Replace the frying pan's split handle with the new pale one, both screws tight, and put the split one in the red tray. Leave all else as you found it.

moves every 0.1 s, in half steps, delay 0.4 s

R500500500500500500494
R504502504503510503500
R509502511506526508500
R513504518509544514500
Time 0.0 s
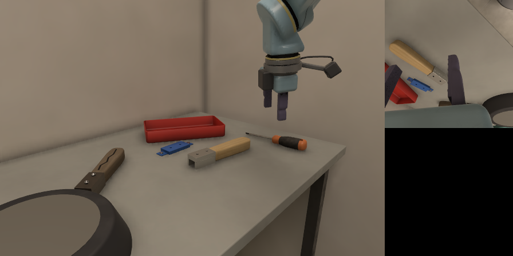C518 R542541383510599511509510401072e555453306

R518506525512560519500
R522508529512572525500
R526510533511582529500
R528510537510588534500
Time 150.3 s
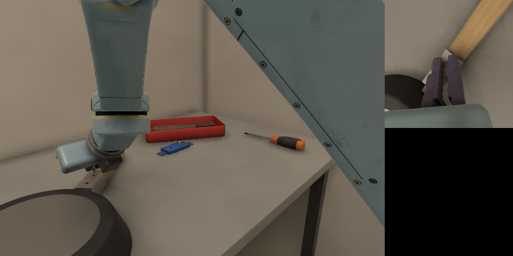C518 R443563374451569553573500568008e494474291

hold
R500498500
hold
R499504501
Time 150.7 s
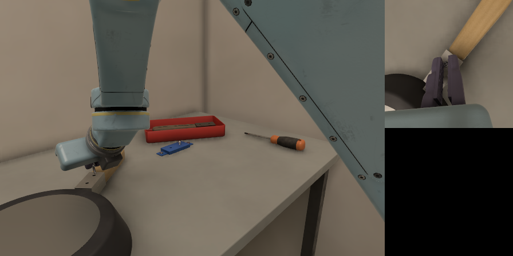C518 R443562374451569553573500568008e496473292

R500512503
R500514503
R500514500
R500510500
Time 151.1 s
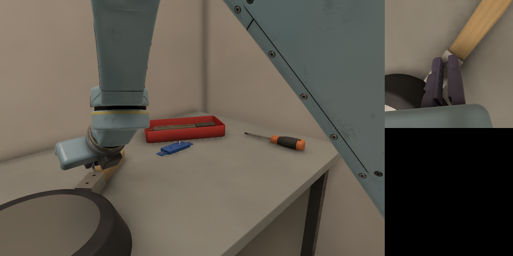C518 R443562374451569553573500568008e497473292

hold
hold
R500498500
R500490500
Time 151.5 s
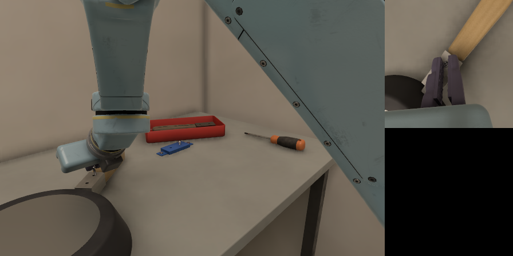C518 R443563375451569553573500568008e494474292

R500488500
hold
R500498500
hold
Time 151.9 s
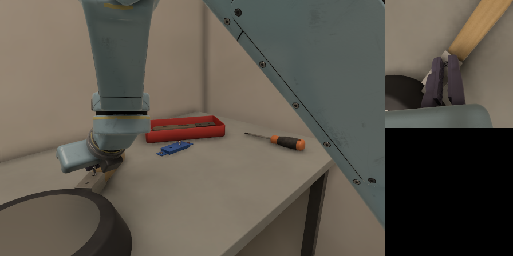C518 R443563375451569553573500568008e495474292

hold
hold
R499506499
R496510496
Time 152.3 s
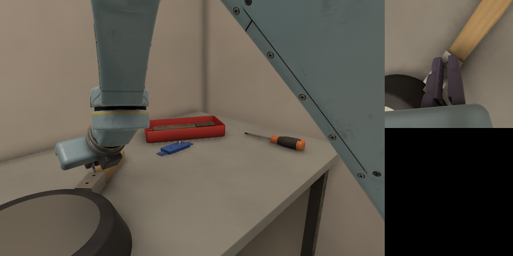C518 R443562375451569553573500568008e497473292

R496514496
R499514499
hold
hold
R500498500
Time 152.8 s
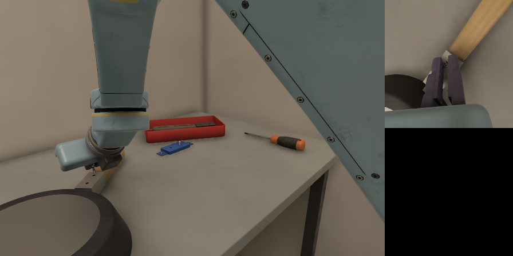C518 R442563374451569553573500568008e495473292

R500490500
R501488501
R500494500
hold
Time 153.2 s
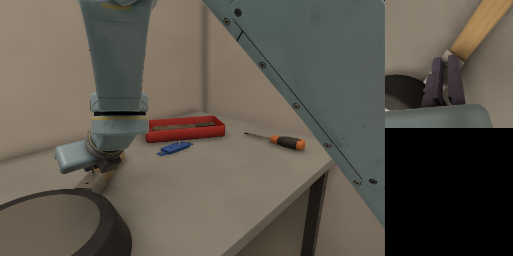C518 R442563374451569553573500568008e494474291

R500498500
hold
hold
R499506504
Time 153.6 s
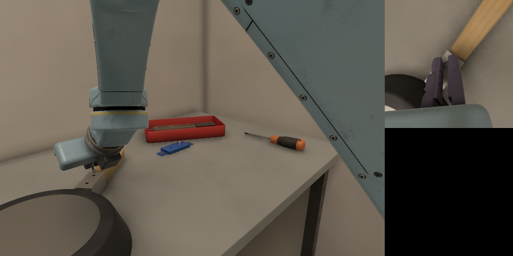C518 R442562374451569553573500568008e496473292

R497512506
R499514504
R500512500
R500508500
